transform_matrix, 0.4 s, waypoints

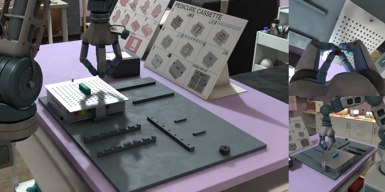R 486 96 118, 0 0 -100, -94 34 0, 21, tips 0 -20 156, 19 0 156, 0 19 156, -20 0 156. Base. Camera -19 -1006 544, 48 79 -39, 86 -51 2
matrix: -0.340 -0.940 0.000 0.486 -0.940 0.340 -0.002 0.096 0.002 -0.001 -1.000 0.118; gripper: 0.021; thumb: 0.000 -0.020 0.156; index: 0.019 0.000 0.156; middle: 0.000 0.019 0.156; ring: -0.020 0.000 0.156
base: 0.000 0.000 0.000

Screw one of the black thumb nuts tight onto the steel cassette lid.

matrix: -0.037 -0.999 0.001 0.440 -0.999 0.037 -0.001 0.157 0.001 -0.001 -1.000 0.116; gripper: 0.006; thumb: 0.000 -0.013 0.152; index: 0.004 0.000 0.148; middle: 0.000 0.004 0.148; ring: -0.005 0.000 0.149
